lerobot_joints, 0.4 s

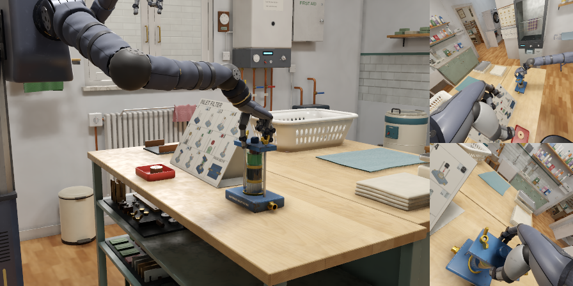R joints 11 66 -18 96 52 -51 23, 526 -468 187, 0 0 -100, 100 -9 0, 57, tips 14 10 125, 24 82 126, 6 82 126, -10 43 56, -22 42 51. L joints 95 28 -53 104 100 -85 40, 424 -7 592, -26 -23 -94, -67 75 0, 47, tips 15 -4 125, 15 -89 126, 6 -43 74, -10 -40 66, -21 -39 59. Torso joints 924. Camera -324 -1482 436, 56 81 -19, 82 -57 0
{"right_j1.pos": 10.6, "right_j2.pos": 65.6, "right_j3.pos": -18.0, "right_j4.pos": 95.7, "right_j5.pos": 52.1, "right_j6.pos": -51.5, "right_j7.pos": 22.6, "right_grip.pos": 60, "right_thumb_x.pos": 14.1, "right_thumb_y.pos": 9.8, "right_thumb_z.pos": 124.6, "right_index_x.pos": 23.8, "right_index_y.pos": 82.1, "right_index_z.pos": 125.5, "right_middle_x.pos": 6.4, "right_middle_y.pos": 82.4, "right_middle_z.pos": 125.6, "right_ring_x.pos": -10.3, "right_ring_y.pos": 43.0, "right_ring_z.pos": 55.8, "right_little_x.pos": -22.1, "right_little_y.pos": 42.0, "right_little_z.pos": 50.7, "left_j1.pos": 94.9, "left_j2.pos": 28.3, "left_j3.pos": -53.0, "left_j4.pos": 104.3, "left_j5.pos": 99.9, "left_j6.pos": -85.3, "left_j7.pos": 39.6, "left_grip.pos": 49, "left_thumb_x.pos": 15.3, "left_thumb_y.pos": -3.9, "left_thumb_z.pos": 124.6, "left_index_x.pos": 14.9, "left_index_y.pos": -89.0, "left_index_z.pos": 125.6, "left_middle_x.pos": 6.2, "left_middle_y.pos": -43.3, "left_middle_z.pos": 74.4, "left_ring_x.pos": -9.6, "left_ring_y.pos": -39.9, "left_ring_z.pos": 66.2, "left_little_x.pos": -21.1, "left_little_y.pos": -39.1, "left_little_z.pos": 59.5, "t1.pos": 924.1}

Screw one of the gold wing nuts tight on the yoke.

{"right_j1.pos": 10.6, "right_j2.pos": 66.6, "right_j3.pos": -17.4, "right_j4.pos": 96.8, "right_j5.pos": 52.8, "right_j6.pos": -52.3, "right_j7.pos": 23.0, "right_grip.pos": 80, "right_thumb_x.pos": 15.1, "right_thumb_y.pos": 0.9, "right_thumb_z.pos": 124.7, "right_index_x.pos": 23.7, "right_index_y.pos": 92.3, "right_index_z.pos": 125.5, "right_middle_x.pos": 6.4, "right_middle_y.pos": 92.6, "right_middle_z.pos": 125.5, "right_ring_x.pos": -10.3, "right_ring_y.pos": 42.0, "right_ring_z.pos": 59.0, "right_little_x.pos": -22.2, "right_little_y.pos": 41.0, "right_little_z.pos": 53.8, "left_j1.pos": 94.9, "left_j2.pos": 28.4, "left_j3.pos": -53.0, "left_j4.pos": 104.4, "left_j5.pos": 99.9, "left_j6.pos": -85.3, "left_j7.pos": 39.6, "left_grip.pos": 49, "left_thumb_x.pos": 15.2, "left_thumb_y.pos": -4.0, "left_thumb_z.pos": 124.6, "left_index_x.pos": 14.9, "left_index_y.pos": -88.4, "left_index_z.pos": 125.6, "left_middle_x.pos": 6.2, "left_middle_y.pos": -43.0, "left_middle_z.pos": 74.2, "left_ring_x.pos": -9.6, "left_ring_y.pos": -40.8, "left_ring_z.pos": 65.9, "left_little_x.pos": -20.9, "left_little_y.pos": -39.9, "left_little_z.pos": 59.1, "t1.pos": 924.1}
